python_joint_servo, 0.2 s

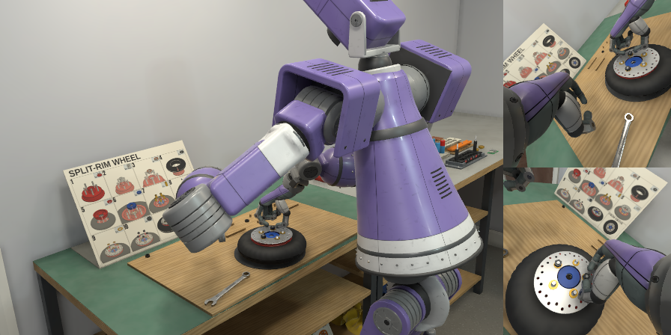R joints 33 30 -54 116 16 -71 47, 377 -24 67, -9 12 -99, 96 29 -5, 12, tips 18 28 106, 18 66 108, 7 44 72, -10 40 64. L joints 25 66 -40 129 39 -52 27, 357 196 122, 0 0 -100, -86 51 0, 9, tips 17 -30 106, 18 -64 108, 6 -43 74, -10 -40 66. Torso joints 516. Base. Camera -591 967 709, 69 -65 -31, -70 -71 -5
right.servo_j([0.585, 0.532, -0.948, 2.017, 0.281, -1.242, 0.829])
right.gripper.move(0.012)
right.move_thumb(0.018, 0.028, 0.106)
right.move_index(0.018, 0.066, 0.108)
right.move_middle(0.007, 0.044, 0.072)
right.move_ring(-0.010, 0.040, 0.064)
left.servo_j([0.429, 1.149, -0.691, 2.252, 0.685, -0.905, 0.468])
left.gripper.move(0.009)
left.move_thumb(0.017, -0.030, 0.106)
left.move_index(0.018, -0.064, 0.108)
left.move_middle(0.006, -0.043, 0.074)
left.move_ring(-0.010, -0.040, 0.066)
torso.move(0.516)
base.move(0.000, 0.000, 0.000)

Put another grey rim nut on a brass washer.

right.servo_j([0.589, 0.536, -0.943, 2.030, 0.289, -1.256, 0.829])
right.move_thumb(0.018, 0.028, 0.107)
right.move_middle(0.006, 0.044, 0.074)
right.move_ring(-0.010, 0.040, 0.065)
left.move_middle(0.006, -0.044, 0.074)
